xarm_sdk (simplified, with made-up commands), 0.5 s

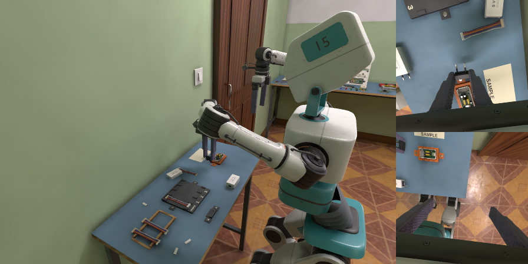R 340 -197 271, 0 0 -100, 0 -100 0, 128. L 482 62 68, 0 0 -100, 100 -8 0, 32. Base. Camera 27 874 635, 49 -76 -42, -85 -53 -1
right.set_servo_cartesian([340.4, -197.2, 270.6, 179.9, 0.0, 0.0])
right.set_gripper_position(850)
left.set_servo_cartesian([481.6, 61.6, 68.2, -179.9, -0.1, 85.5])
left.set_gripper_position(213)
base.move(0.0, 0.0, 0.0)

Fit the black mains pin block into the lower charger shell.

right.set_servo_cartesian([340.3, -197.1, 270.5, 180.0, 0.0, 0.0])
left.set_servo_cartesian([471.4, 1.5, 55.2, -179.9, 0.7, 92.1])
left.set_gripper_position(179)
base.move(0.0, -0.1, 0.0)
